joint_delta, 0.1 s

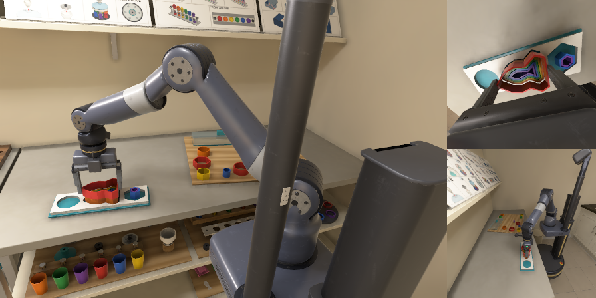R joints -49 53 61 0 65 55, 431 431 59, 0 -1 -100, -10 -100 1, 102. Torso joints 514. Base. Camera -360 388 558, 82 -37 -44, -38 -92 7

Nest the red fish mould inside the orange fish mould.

R499505501499495500499 B500500500
